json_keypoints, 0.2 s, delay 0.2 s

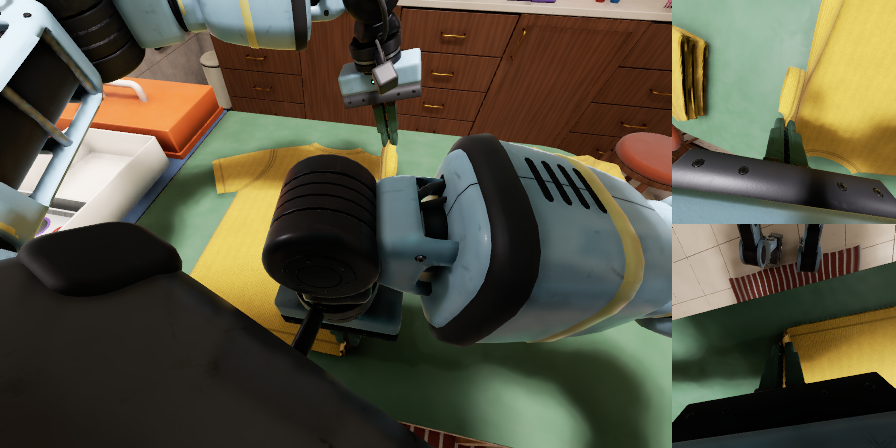R 299 82 51, 3 -10 -99, -34 93 -10, 5. L 596 178 121, 10 -26 -96, -34 90 -28, 3. Base. Head 32 52. Camera 203 40 401, 52 33 -79, 53 -85 0
{"right": {"points": [295.4, 94.3, 170.2, 303.6, 70.6, 52.2, 294.9, 94.3, 49.6]}, "left": {"points": [584.1, 209.0, 235.8, 592.3, 188.3, 117.3, 600.1, 167.5, 123.8]}, "base": [0.0, 0.0, 0.000], "head": [0.559, 0.906]}

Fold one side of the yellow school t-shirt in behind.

{"right": {"points": [289.2, 113.2, 170.5, 299.0, 85.0, 53.5, 289.7, 110.2, 49.8]}, "left": {"points": [563.2, 266.7, 231.7, 575.4, 234.8, 116.2, 582.2, 216.5, 123.9]}, "base": [-0.1, 0.0, 0.000], "head": [0.557, 0.906]}
